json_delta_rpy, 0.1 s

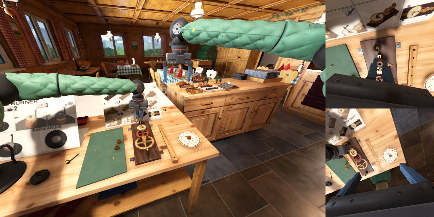R 726 -145 367, 0 0 -100, 0 -100 0, 110. L 812 73 98, 0 0 -100, -18 -98 0, 14. Base. Camera 155 -11 496, 89 -9 -46, -10 -99 0

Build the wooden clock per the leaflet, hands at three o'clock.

{"right": {"position": {"x": -0.4, "y": 0.3, "z": 0.3}}, "left": {"position": {"x": -0.4, "y": 0.2, "z": -0.9}, "grip": 0.00}}
